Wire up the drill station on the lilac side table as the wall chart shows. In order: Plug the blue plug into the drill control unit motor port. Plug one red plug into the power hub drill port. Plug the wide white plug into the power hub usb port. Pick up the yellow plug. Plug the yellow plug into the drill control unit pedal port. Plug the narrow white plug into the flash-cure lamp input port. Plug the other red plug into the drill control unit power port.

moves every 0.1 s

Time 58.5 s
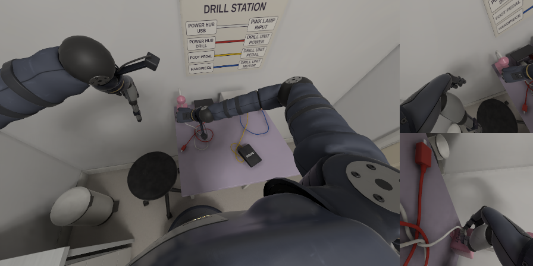C555 R479643374487571570401497485001t515535624i516559625m507545565r490542557l479541552e576567333 L450578329500600500537500407096t515512623i521394624m504394625r487393622l472396602e389546268

hold
hold
hold
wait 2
R500500500501499502500
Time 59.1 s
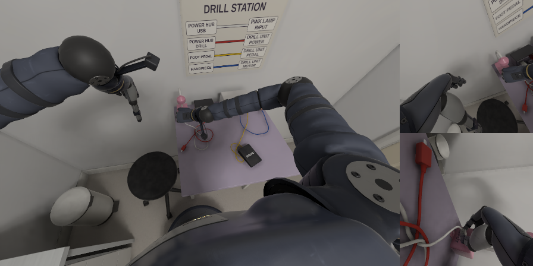C555 R479643374487570570401497485001t515536624i516559625m507545565r490542557l479541552e576567333 L450578329500600500537500407096t515512623i521394624m504394625r487393622l472396602e389546268

R500500501501499503500
R501500503501499503500
R500499505
R499500504500500500500
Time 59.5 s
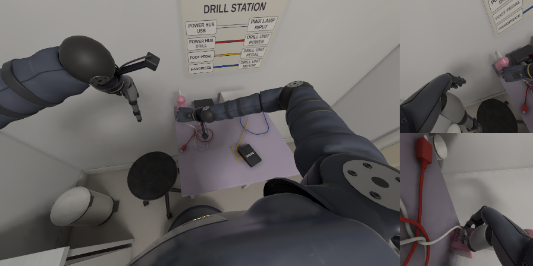C555 R479643376484569570402494483001t516536624i516559625m507545565r490542557l479541552e578570331 L450578329500600500537500407096t515512623i521394624m504394625r487393622l472396602e389546268

R499500504
Ri501493498r500500501l500500501
Rt500508498i501491498m500500499r500501500
R500500502t500510497i502490497r500501499l500500499
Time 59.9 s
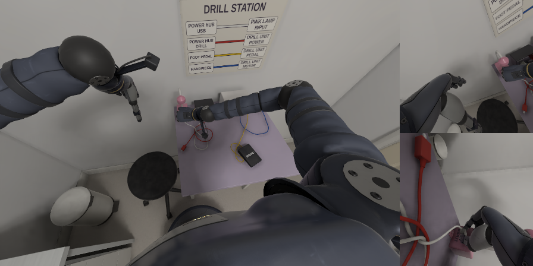C555 R479643376484570570402494483001t516535624i516558625m507545564r490543558l478541553e577569332 L450578329500600500537500407096t515512623i521394624m504394625r487393622l472396602e389546269

Rt500511497i502489496
Rt501517495i503484494
R500499502t502529488i504474487l500500501
Rt504538480i506465479
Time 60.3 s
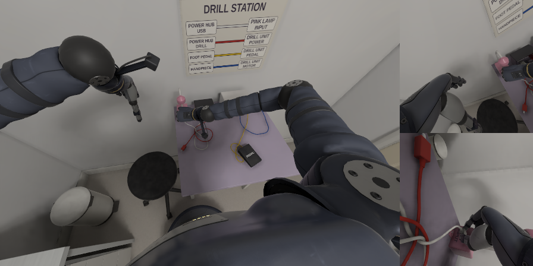C555 R479643376484569570402494483000t516537624i517557625m507545564r490543557l478541552e577569332 L450578329500600500537500407096t515512623i521394624m504394625r487393622l472396602e389546269

R500499504501498498500i506464478l500501500
R500500506501496496500m500500499
R501500508501495495500t505537480r500500499
R501499509501495495500
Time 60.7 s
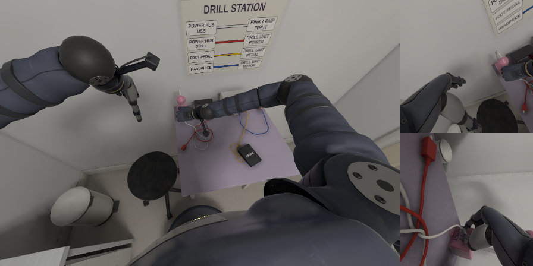C555 R479643377484570570403500477000t517537624i517558625m507545563r490543556l478542551e575565334 L450578329500600500537500407096t515512623i521394624m504394625r487393622l472396602e389546269

R500499511501497496500
R500500513501499498500
R500500513501500499500
R500500514
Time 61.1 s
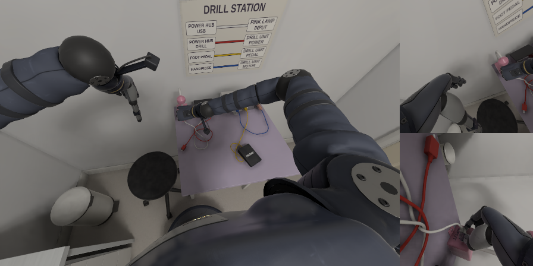C555 R479642379483570569403502474000t519537624i517558625m507545563r490543556l478542551e573562335 L450578330500600500537500407096t515512623i521394624m504394625r487393622l472396602e389546269

hold
hold
R501501507501503502500
R501501504500505504500
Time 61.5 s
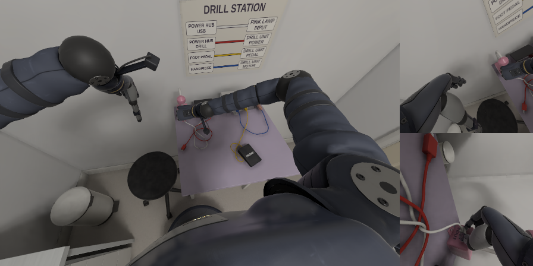C555 R479642379483570570403501476000t518537624i517558625m507545563r490543556l478542551e573563335 L450578329500600500537500407096t515512623i521394624m504394625r487393622l472396602e389546269

R501501502500506504500
R501501500500505504500
R501501500500503503500
hold
